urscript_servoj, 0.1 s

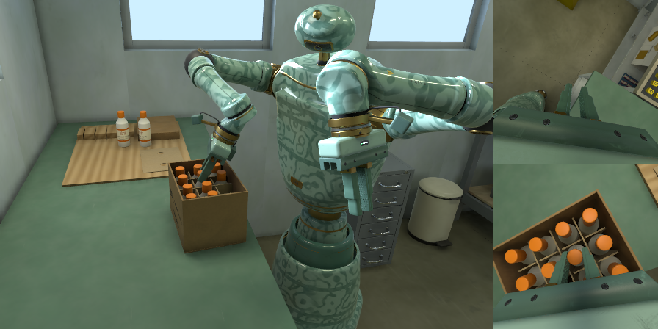R joints 116 4 -104 97 -135 109 -93, 506 1 145, 40 -21 -89, -48 -88 -1, 25. L joints 156 65 -130 97 146 -138 164, 457 487 294, -1 35 -94, 100 0 -1, 16. Torso joints 260. Base. Camera 919 825 617, -51 -75 -43, -84 55 4
servoj([2.0295, 0.0715, -1.8101, 1.7006, -2.3485, 1.8945, -1.6279]) # right
rq_move(198) # right
servoj([2.7209, 1.1262, -2.2665, 1.6876, 2.5420, -2.4073, 2.8592]) # left
rq_move(218) # left
set_torso([0.260])
set_base([0.000, 0.000, 0.0000])

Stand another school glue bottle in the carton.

servoj([2.0001, 0.0733, -1.8011, 1.7023, -2.3837, 1.9092, -1.6320]) # right
rq_move(255) # right
servoj([2.7195, 1.1268, -2.2663, 1.6880, 2.5406, -2.4064, 2.8588]) # left
